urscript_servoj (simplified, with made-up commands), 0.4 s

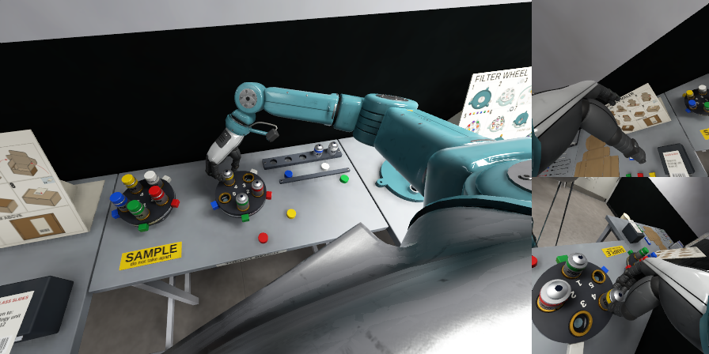R joints 64 39 -69 87 96 -66 -55, 469 -130 118, 0 0 -100, -3 100 0, 23, tips 14 27 124, 24 65 125, 7 65 125. L joints 108 58 -49 97 80 -112 33, 446 351 529, 0 0 -100, -100 0 0, 96, tips 15 12 123, 21 -106 124, 4 -106 125. Torso joints 392. Base. Head -31 54. Camera 104 -38 589, 51 -31 -81, -52 -85 0
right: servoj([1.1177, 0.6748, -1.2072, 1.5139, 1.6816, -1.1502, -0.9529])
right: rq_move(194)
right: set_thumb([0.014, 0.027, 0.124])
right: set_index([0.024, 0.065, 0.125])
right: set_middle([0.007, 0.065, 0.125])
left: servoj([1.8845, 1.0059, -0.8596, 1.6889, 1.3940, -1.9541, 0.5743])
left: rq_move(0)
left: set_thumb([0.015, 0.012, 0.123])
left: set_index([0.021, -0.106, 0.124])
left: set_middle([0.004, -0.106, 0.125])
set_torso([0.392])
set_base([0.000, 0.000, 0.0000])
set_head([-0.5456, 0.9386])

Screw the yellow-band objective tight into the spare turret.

right: servoj([1.0955, 0.7696, -1.2467, 1.7089, 1.4442, -0.9554, -0.4489])
right: rq_move(233)
right: set_thumb([0.020, 0.062, 0.109])
right: set_index([0.021, 0.048, 0.119])
right: set_middle([0.006, 0.047, 0.117])
left: servoj([1.8830, 1.0066, -0.8599, 1.6896, 1.3935, -1.9532, 0.5739])
set_base([0.000, 0.000, -0.0003])
set_head([-0.5428, 0.9384])
